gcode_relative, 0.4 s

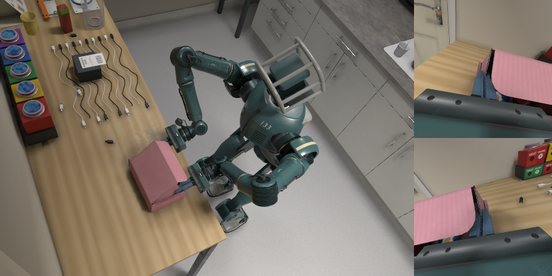R 521 -99 107, 97 0 -25, -1 -100 -2, 2. L 513 108 109, 97 3 -24, 4 -100 2, 2. Base. Camera 871 579 1415, -37 -41 -83, -88 45 17

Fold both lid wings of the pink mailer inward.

T1 G91 G1 X0.0 Y0.0 Z0.0 A0.0 B0.0 C0.0 S0.0
T2 G91 G1 X-0.3 Y-0.7 Z-0.2 A0.1 B0.1 C0.0 S45.6
